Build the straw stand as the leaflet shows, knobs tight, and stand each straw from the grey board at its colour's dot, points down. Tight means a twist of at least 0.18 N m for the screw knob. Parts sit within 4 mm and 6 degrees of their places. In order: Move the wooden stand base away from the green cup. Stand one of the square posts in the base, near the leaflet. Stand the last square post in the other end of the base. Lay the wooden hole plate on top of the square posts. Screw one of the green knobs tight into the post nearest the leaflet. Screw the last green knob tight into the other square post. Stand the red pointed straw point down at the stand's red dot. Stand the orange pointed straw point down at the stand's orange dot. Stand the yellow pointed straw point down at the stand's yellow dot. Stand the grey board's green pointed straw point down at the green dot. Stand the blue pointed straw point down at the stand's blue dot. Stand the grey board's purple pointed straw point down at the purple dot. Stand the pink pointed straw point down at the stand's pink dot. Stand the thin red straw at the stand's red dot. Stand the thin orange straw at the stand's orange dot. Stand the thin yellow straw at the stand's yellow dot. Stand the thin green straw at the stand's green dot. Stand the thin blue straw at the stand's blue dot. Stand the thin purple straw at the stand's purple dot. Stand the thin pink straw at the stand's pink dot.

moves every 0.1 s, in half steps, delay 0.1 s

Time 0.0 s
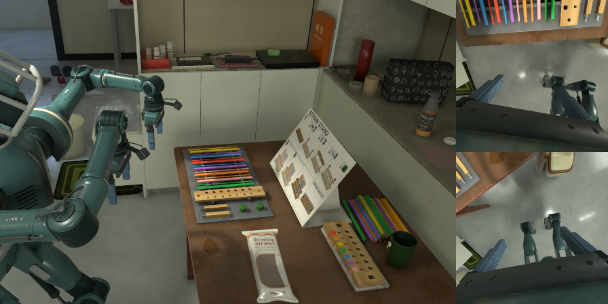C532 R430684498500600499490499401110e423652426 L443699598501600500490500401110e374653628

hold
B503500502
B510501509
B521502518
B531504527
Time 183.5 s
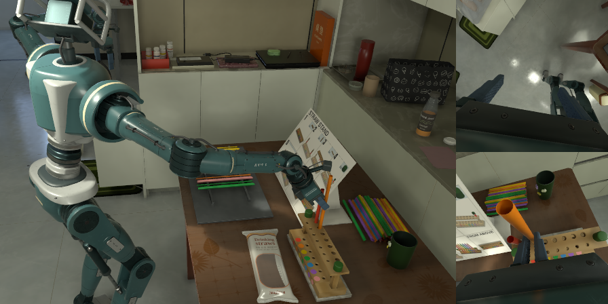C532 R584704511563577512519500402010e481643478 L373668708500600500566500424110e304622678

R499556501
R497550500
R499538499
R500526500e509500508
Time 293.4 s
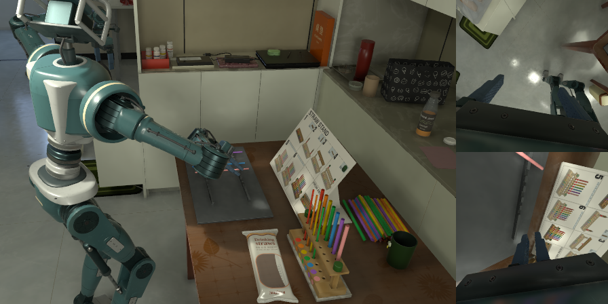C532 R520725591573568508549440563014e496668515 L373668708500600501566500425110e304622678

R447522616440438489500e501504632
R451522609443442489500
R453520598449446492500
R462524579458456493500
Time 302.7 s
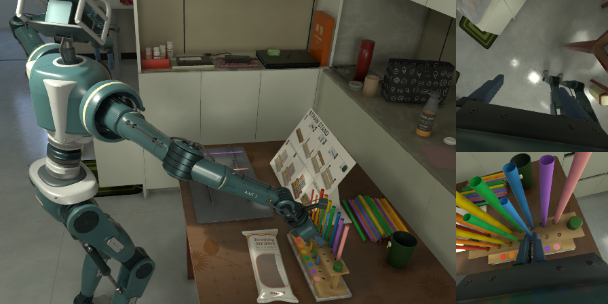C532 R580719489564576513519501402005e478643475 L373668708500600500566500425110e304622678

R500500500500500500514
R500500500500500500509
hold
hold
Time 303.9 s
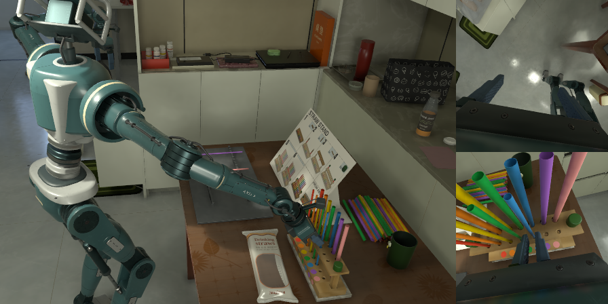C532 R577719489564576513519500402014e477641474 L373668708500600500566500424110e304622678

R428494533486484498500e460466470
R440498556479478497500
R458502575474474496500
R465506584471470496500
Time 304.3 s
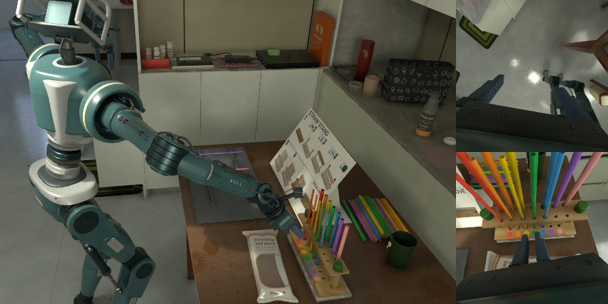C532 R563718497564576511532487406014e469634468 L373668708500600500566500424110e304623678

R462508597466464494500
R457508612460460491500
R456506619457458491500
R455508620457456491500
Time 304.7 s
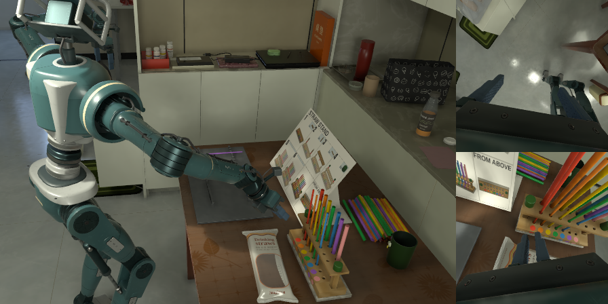C532 R553719523566575508556458429014e473638471 L373668708500600500566500425110e304622678

R453510619458456493500
R453508622458456493500
R453508622457456494500
R453508619457458494500
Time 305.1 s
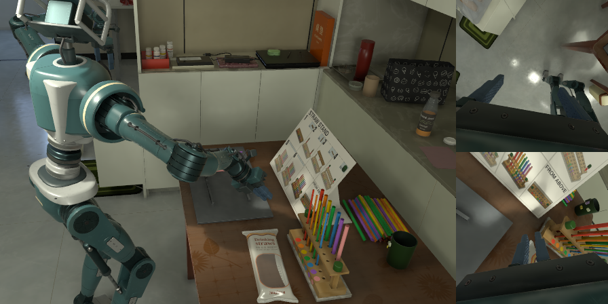C532 R543721546568573507570439463014e480645477 L373668708500600500566500424110e304622678

R453508619457458491500e551552581
R455510620457458491500
R453508622458458493500
R452510620458458493500
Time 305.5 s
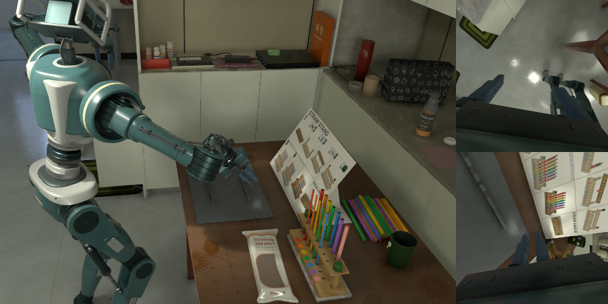C532 R531723576571570506569429514014e493660500 L373668708500600500566500425110e304622678

R452510620456456493500
R453508622456456493500e521526623
R452510620456454493500e513516627
R452512623454452491500e502512627
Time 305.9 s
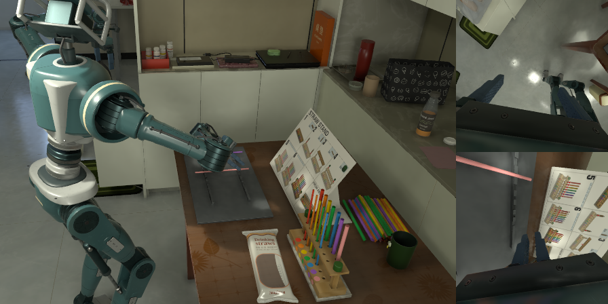C532 R522724599573568507555436553014e497666520 L373668708500600501566500424110e304622678

R452516620453452493500e490510628
R453518619451450492500e480502624
R453518619450448490500
R452520618449448492500
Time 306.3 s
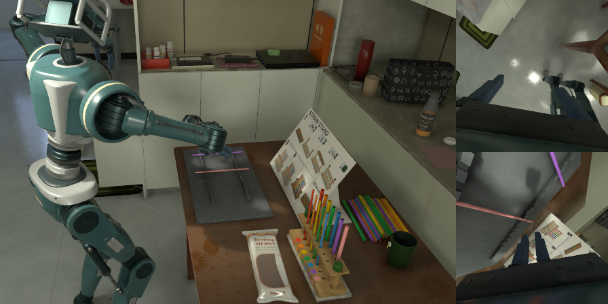C532 R511728625575566510524460588014e495668549 L373668708500600500566500424110e304622678

R455520607453452493500
R463518593460458494500
R472524571469466496500
R480528549479476497500
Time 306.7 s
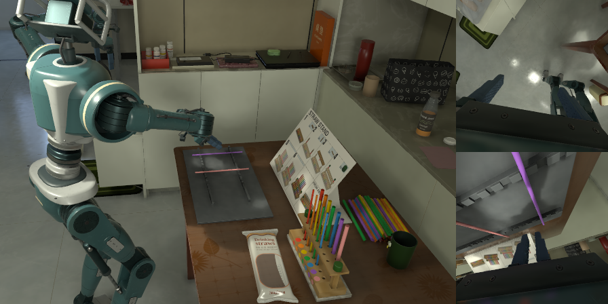C532 R502733649575565513487495599014e482668575 L373668708500600500566500425110e304622678

R489528525490486499500
R495524509497494500500
R500514500
R500506500
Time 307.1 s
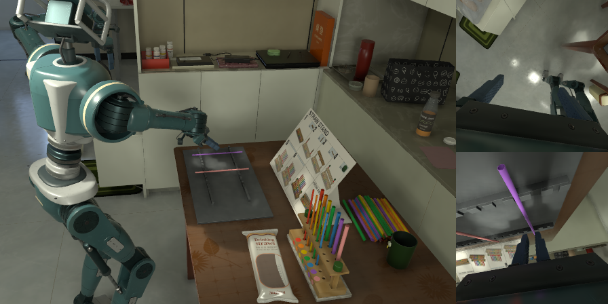C532 R500737652575565515481500598014e479670578 L373668708500600500566500424110e304622678

hold
hold
hold
R500512500
R501522499499500501500
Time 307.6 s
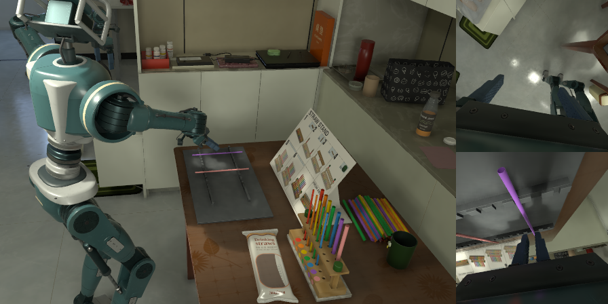C532 R500738652575565515481499598014e478671578 L373668708500600500566500425110e304622678

R501526499
R500522500
R500522500
R500518500
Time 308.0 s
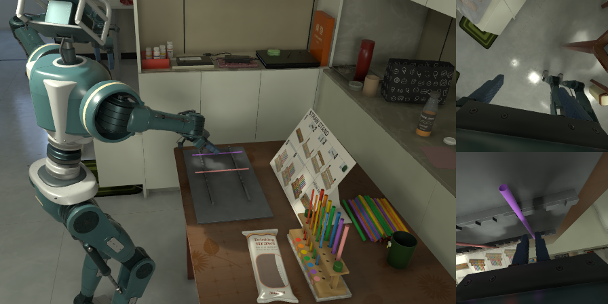C532 R500743652574565514481500598014e477673579 L373668708500600500566500425110e304622678

R500510500
hold
hold
R500500500500500500486
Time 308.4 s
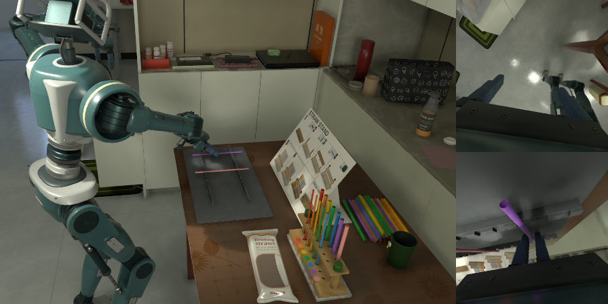C532 R500745652574565515481500598014e476674579 L373668708500600500566500424110e304622678

hold
hold
hold
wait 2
R501480499500502500500
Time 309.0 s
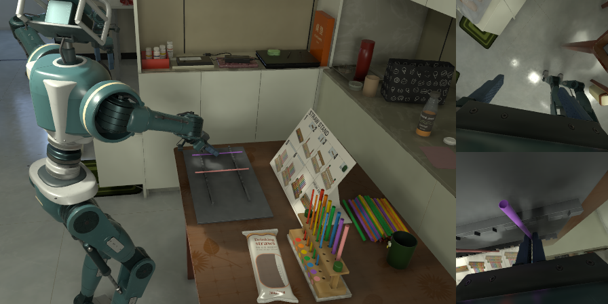C532 R500745652574565515481500598005e476674579 L373668708500600500566500424110e304622678

R502460494503504500500e521474495
R509442478514514502500
R517434456527528505500
R529424432543544509500
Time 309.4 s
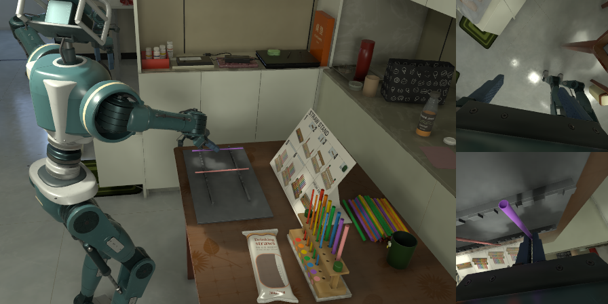C532 R502735649575565514489492599005e484668574 L373668708500600500566500425110e304623678

R536416411553556510500
R540414401559562509500
R539420399559562509500
R543428391557562511500e536484387
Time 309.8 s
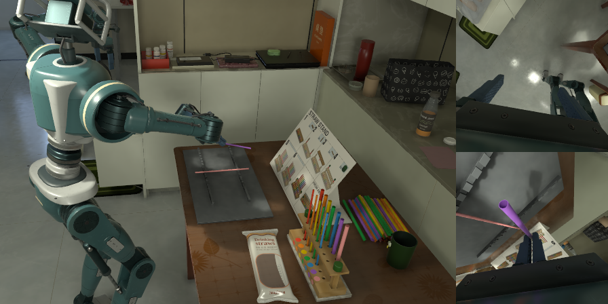C532 R508720633574567511524460588005e493665558 L373668708500600500566500424110e304623678

R544438387553556510500
R547450381549552508500
R548464377544548507500
R549476375540544506500
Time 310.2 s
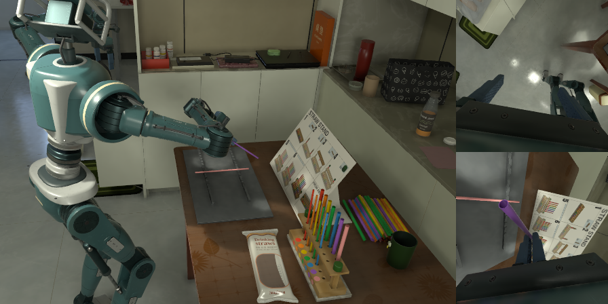C532 R518706608572569507558434548005e499662531 L373668708500600500566500424110e304623678

R551482374537540506500
R549484375536538508500
R548484374537538506500
R547486375537538506500
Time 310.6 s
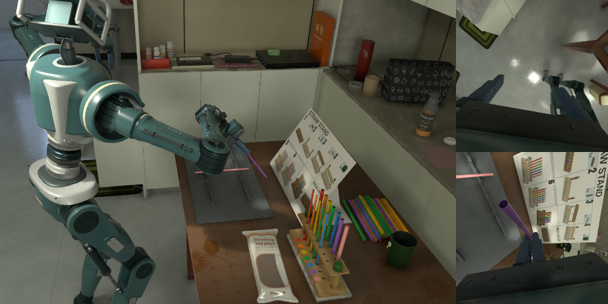C532 R530701578569572506572431502005e492655495 L373668708500600500566500424110e304623678

R548486377536538508500
R549484375534536506500
R548484374536536505500
R547484375537538506500
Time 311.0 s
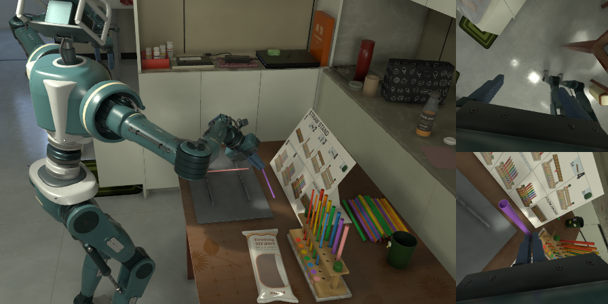C532 R541698550567574506570439463005e477641475 L373668708500600500566500425110e304623678

R549486375536538508500e433454446
R549486375536538508500
R548484377537538506500
R545486377536536505500
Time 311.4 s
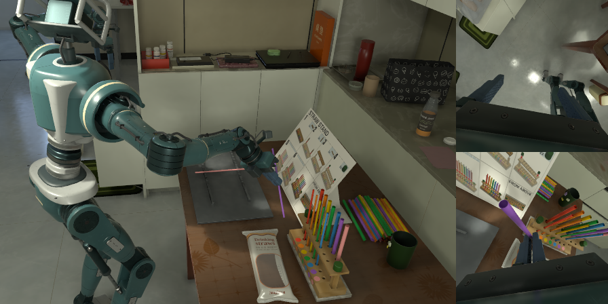C532 R552695523565576508557459429005e464632465 L373668708500600500566500425110e304622678

R547486375536536505500
R548486377534538506500
R548486382534536506500
R554490398532532507500
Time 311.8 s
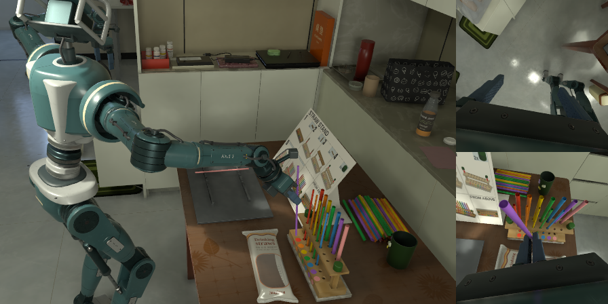C532 R562692499564576511538481410005e460629463 L373668708500600500566500424110e304622678

R559498421526526504500
R563508457516518503500
R560514487507508501500
R546512503
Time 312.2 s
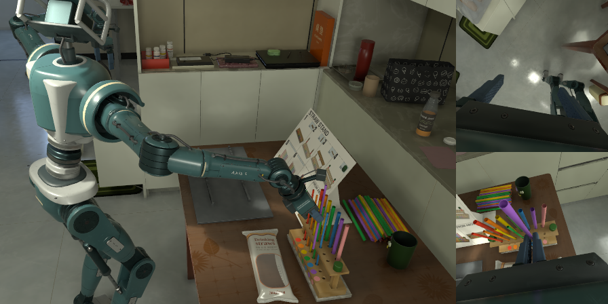C532 R575691481563576513520500402005e466634466 L373668708500600500566500424110e304622678

R526508507
R512504505
R504502501
R501502501
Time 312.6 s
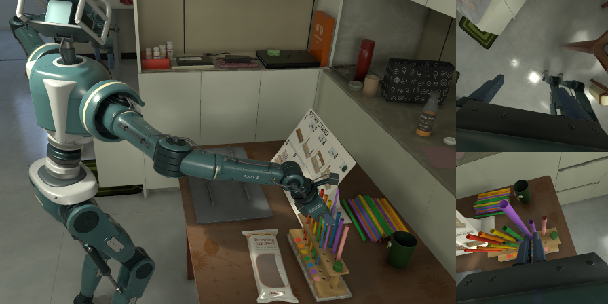C532 R582693482563576513519501402005e472638470 L373668708500600500566500424110e304622678

hold
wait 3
R499502501
R497504500
R496508499
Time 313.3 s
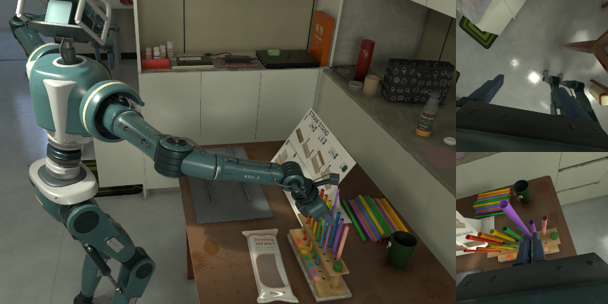C532 R581694482563576513519501402005e472638470 L373668708500600500566500424110e304622678

R497508500
R501508501
R503510500
R506510500
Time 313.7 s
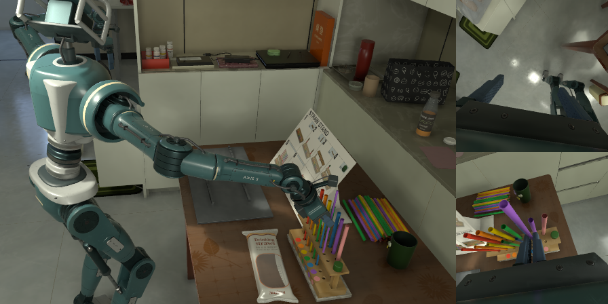C532 R581696482563576513519501402005e473638470 L373668708500600500566500425110e304622678

R506510500
hold
R500502500
hold
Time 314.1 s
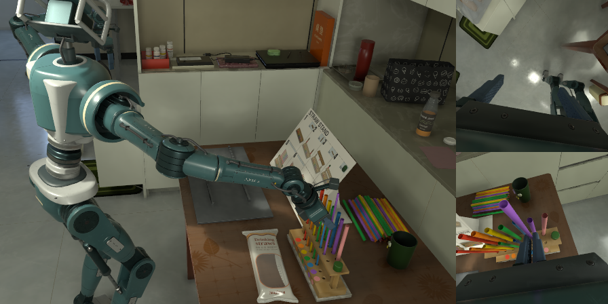C532 R582697482563576513519501402005e473638471 L373668708500600500566500424110e304622678

hold
hold
R500522500
R500544500
R500558500
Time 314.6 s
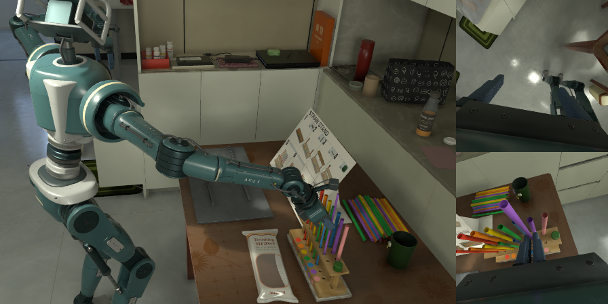C532 R582699482563576513519501402005e474639471 L373668708500600500566500424110e304622678

R497562500
R497562500
R499556501
R500544500
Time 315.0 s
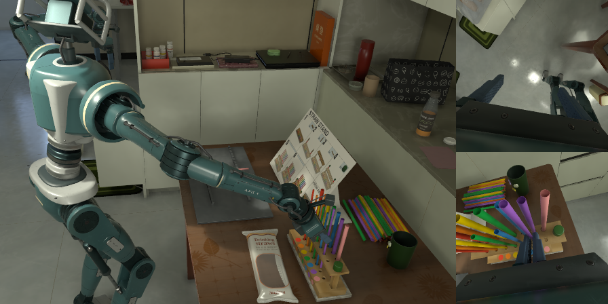C532 R582712482563576513519501402005e477641474 L373668708500600500566500424110e304622678

R499530499
R499514499
hold
R500500500
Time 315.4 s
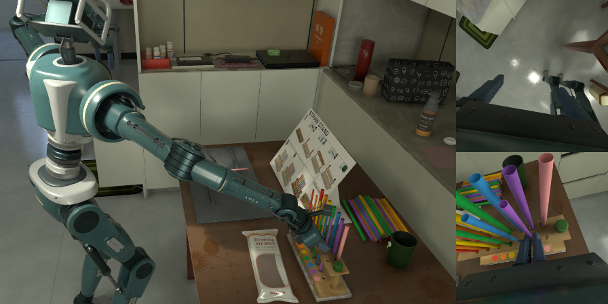C532 R581719482563576513519501402005e479644476 L373668708500600500566500425110e304622678

hold
R500500500500500500514
R500500500500500500509
hold
hold
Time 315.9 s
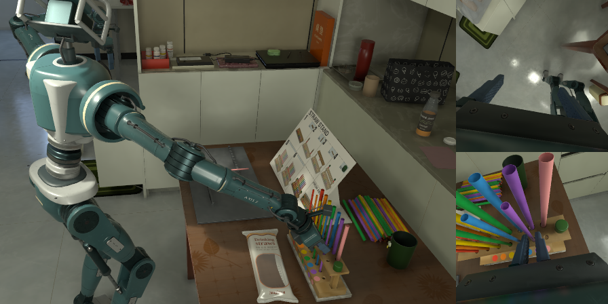C532 R581719482563576513519501402014e479644476 L373668708500600500566500424110e304622678

hold
hold
R479496497
R457494497497498500500
R435492509490492499500
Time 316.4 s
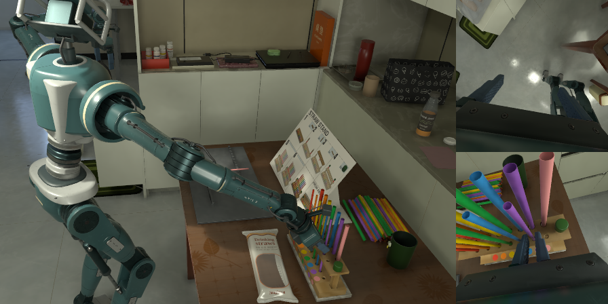C532 R578719482563576513519500402014e475641473 L373668708500600500566500424110e304622678

R425494533483482498500
R439498553477474496500
R458502565473472495500
R469506571471470496500
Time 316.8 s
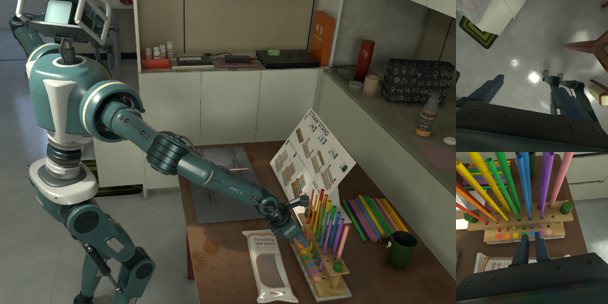C532 R566718488564576511531489405014e469633468 L373668708500600500566500425110e304622678

R465508581466464494500
R455510602456456493500
R450508613451450492500
R450508619450448490500
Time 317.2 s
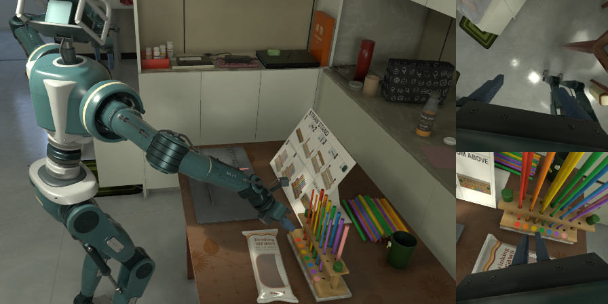C532 R555720509565576508557459428014e470634469 L373668708500600500566500425110e304622678

R449510621450448490500
R448510622450448490500
R446510621449448492500
R447510619449448492500
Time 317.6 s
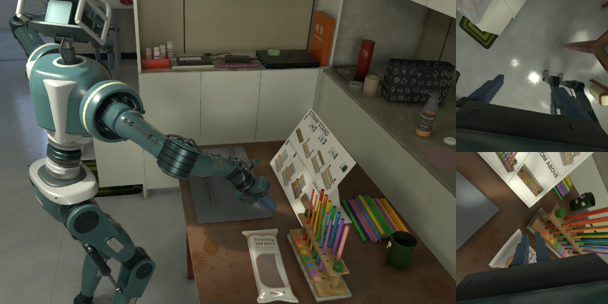C532 R543721536568573506572435475014e479644476 L373668708500600500566500425110e304622678

R447510619449450492500
R447510619451450492500e548564572
R449510621451448492500e547560585
R449510621449448492500e543562600
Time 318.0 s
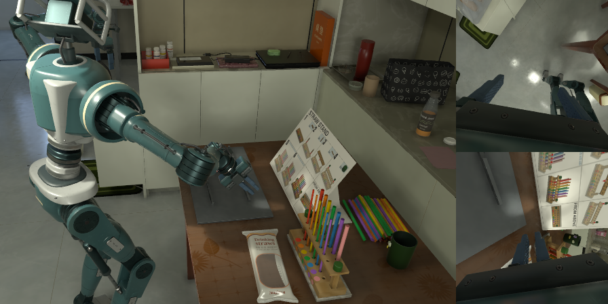C532 R533723559570571505568430523014e486655487 L373668708500600500566500424110e304622678

R447516619446446492500e537556608
R446518621444444491500e531546619
R449520618443442489500
R447522616441440491500
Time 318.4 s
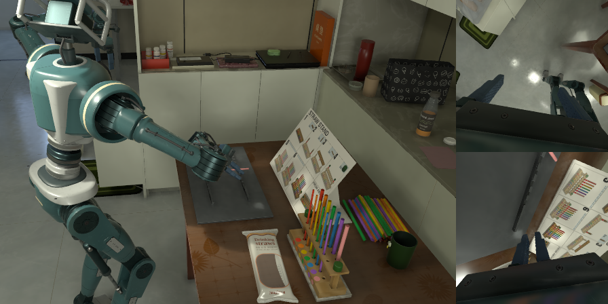C532 R521726585573568507542446573014e495667510 L373668708500600500566500424110e304622678

R448524612443440489500
R454522603447444490500
R464524583456454493500
R472528561467466495500e490502571
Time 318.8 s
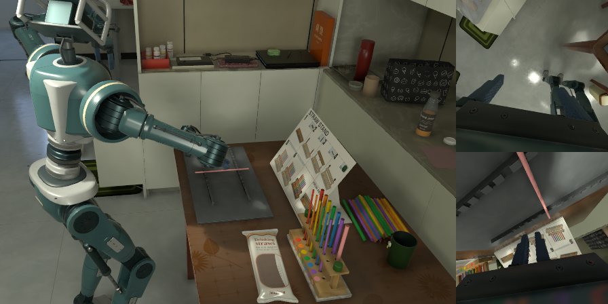C532 R510731610575565511500483599014e496672536 L373668708500600500566500425110e304622678

R482528538480480498500
R493526517492490500500
R496520504
hold
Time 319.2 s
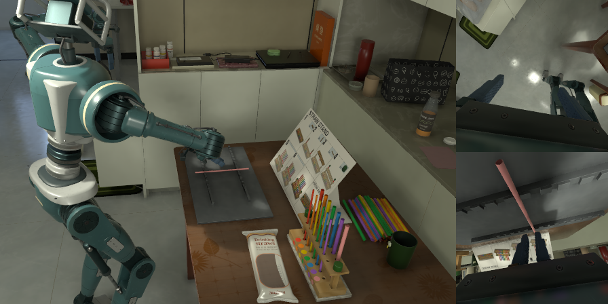C532 R506737619575565513482501598014e493673547 L373668708500600500566500424110e304622678

R500502500
hold
hold
hold
R501516499
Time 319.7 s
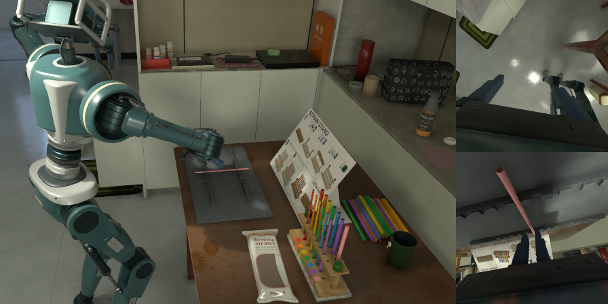C532 R506738619574565514482500598014e493673547 L373668708500600500566500425110e304623678

R501530499501498499500
R500534500
R500528500
R500518500
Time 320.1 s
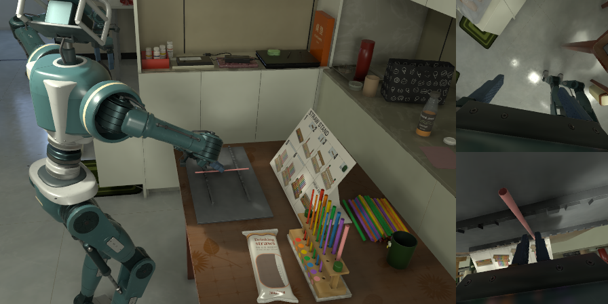C532 R506744619575565515481500598014e491676548 L373668708500600500566500425110e304623678

hold
hold
hold
R500498500501500501486
hold
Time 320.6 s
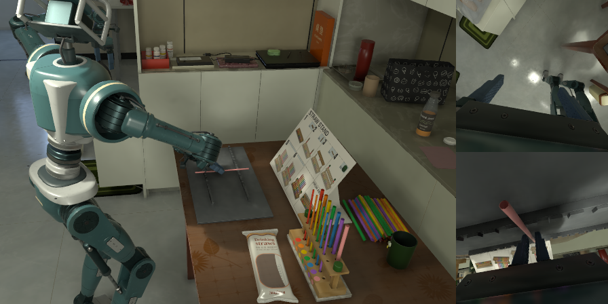C532 R506745619575565515481500598014e491677548 L373668708500600500566500424110e304623678

hold
hold
hold
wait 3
R500482500
